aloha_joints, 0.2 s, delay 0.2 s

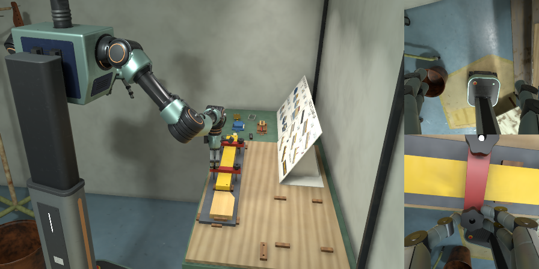R joints -17 49 100 47 -80 164, 347 -462 111, 0 0 -100, -92 -39 0, 28, tips 0 -24 145, 12 21 146, -12 22 147. L joints 38 -7 76 -6 -114 92, 593 181 268, 0 0 -100, 0 -100 0, 126, tips 0 75 145, 12 -74 147, -12 -74 147. Torso joints 881. Base. Camera -1015 -997 936, 83 36 -42, 40 -92 0
[0.668, -0.129, 1.320, -0.111, -1.988, 1.604, 1.00, 0.000, 0.075, 0.145, 0.012, -0.074, 0.147, -0.012, -0.074, 0.147, -0.290, 0.851, 1.739, 0.823, -1.394, 2.864, 0.23, 0.000, -0.024, 0.145, 0.012, 0.021, 0.146, -0.012, 0.022, 0.147, 0.881, 0.000, 0.000, 0.000]

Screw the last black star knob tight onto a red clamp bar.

[0.669, -0.129, 1.319, -0.111, -1.987, 1.604, 1.00, 0.000, 0.075, 0.145, 0.012, -0.074, 0.147, -0.012, -0.074, 0.147, -0.299, 0.856, 1.743, 0.827, -1.385, 2.124, 0.32, 0.000, -0.030, 0.145, 0.012, 0.027, 0.146, -0.012, 0.028, 0.147, 0.881, 0.000, 0.000, 0.000]
